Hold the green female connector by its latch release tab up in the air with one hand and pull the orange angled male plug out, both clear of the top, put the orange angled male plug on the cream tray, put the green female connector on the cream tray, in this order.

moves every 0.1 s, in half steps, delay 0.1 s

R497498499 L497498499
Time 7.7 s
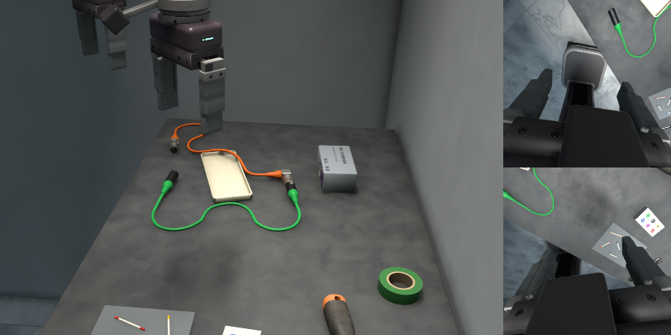C529 R474574415499600499564500423094e442458400 L432574478500600500563500423094e391461467

R497502499 L497502499
R497512499e501516502 L497514499e500516500
R498528501e500530500 L498528501e500530500
R496540500e501542502 L498540501e501542502
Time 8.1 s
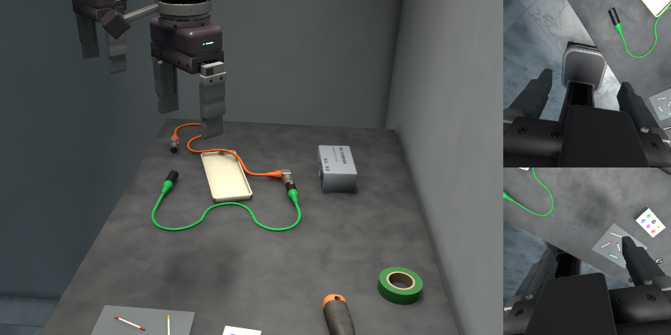C529 R474576415499600499564500423094e442459400 L432576478500600500563500423094e392462467

R498550501e506548503 L498550501e505548501
R497550499e505550501 L497550499e505548501
R497544499e500544500 L497544499e501544502
R497538499e497542499 L497540499e498542501
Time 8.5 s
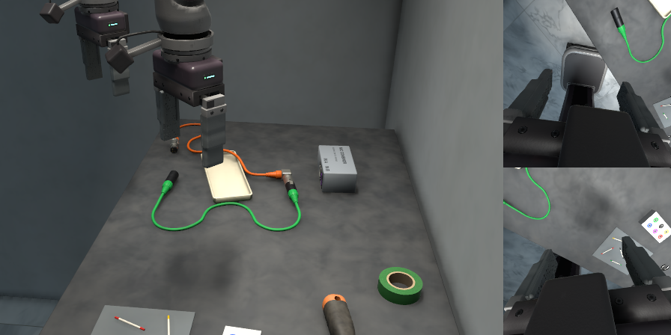C529 R474587415499600499564500423094e443469400 L432586478500600500563500423094e393472468

R497540499e500544500 L496542500e500544500
R497540499e501544502 L496540500e500544500
R498542501e501544502 L497542499e500544500
R498540501e500544500 L499540498e500544500
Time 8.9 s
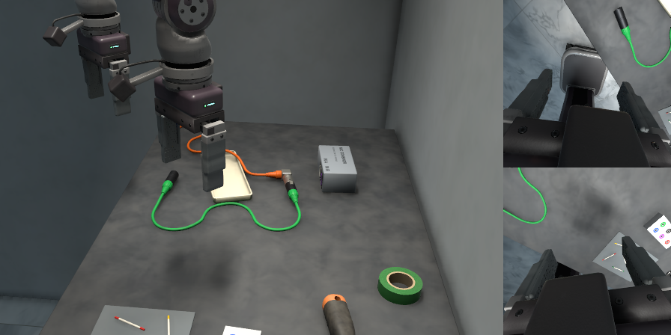C529 R474596415499600499564500423094e443478400 L432595478500600500563500423094e392481467

R497542499e500544500 L497542499e500544500
R497540499e500542500 L498540501e500542500
R497534499e497538499 L498534501e497538499
R498518501e494526497 L497520499e495528499
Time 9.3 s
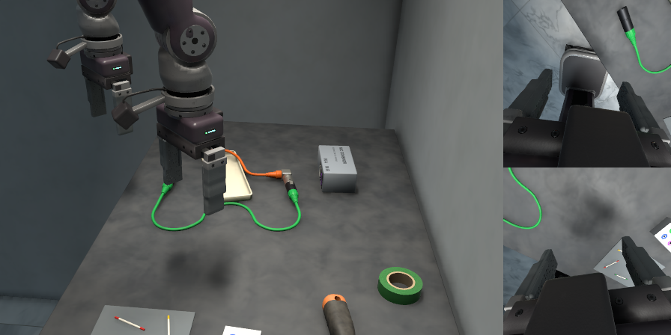C529 R474605415499600499564500423094e443487400 L432604478500600500563500423094e392490467

L497506499
hold
R497500499
hold
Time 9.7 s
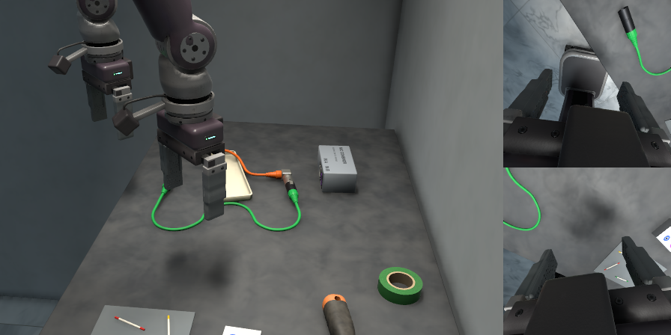C529 R474606415499600499564500423094e441490400 L432606478500600500563500423094e391493467

hold
R504498511502494499500 L503498501497500495500
R512498525501488497497 L512494500494500490494
R527498547502478496500 L524492502488500484500
